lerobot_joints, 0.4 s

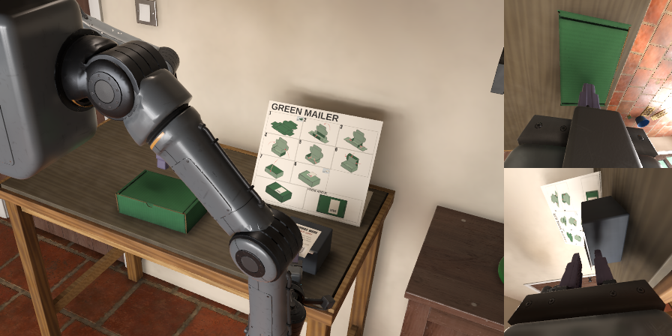R joints -2 51 -77 59 78 25 -9, 358 -431 90, 95 31 0, 0 0 -100, 26. L joints 86 1 -119 70 -64 13 69, 476 9 163, -14 0 -99, -99 4 14, 0. Torso joints 573. Base. Camera -579 -740 927, 78 35 -52, 42 -91 2
{"right_j1.pos": -1.8, "right_j2.pos": 50.8, "right_j3.pos": -76.8, "right_j4.pos": 58.7, "right_j5.pos": 77.5, "right_j6.pos": 24.8, "right_j7.pos": -9.1, "right_grip.pos": 28, "left_j1.pos": 86.3, "left_j2.pos": 0.8, "left_j3.pos": -118.9, "left_j4.pos": 70.1, "left_j5.pos": -64.2, "left_j6.pos": 13.5, "left_j7.pos": 69.0, "left_grip.pos": 0, "t1.pos": 573.3, "forward.pos": 0.0, "left.pos": 0.0, "turn_left.pos": 0.0}

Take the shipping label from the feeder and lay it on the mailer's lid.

{"right_j1.pos": -2.4, "right_j2.pos": 50.7, "right_j3.pos": -74.7, "right_j4.pos": 59.4, "right_j5.pos": 75.9, "right_j6.pos": 25.7, "right_j7.pos": -10.2, "right_grip.pos": 28, "left_j1.pos": 86.4, "left_j2.pos": 0.8, "left_j3.pos": -118.9, "left_j4.pos": 70.2, "left_j5.pos": -64.3, "left_j6.pos": 13.5, "left_j7.pos": 69.1, "left_grip.pos": 0, "t1.pos": 572.8, "forward.pos": 0.1, "left.pos": 0.0, "turn_left.pos": 0.0}
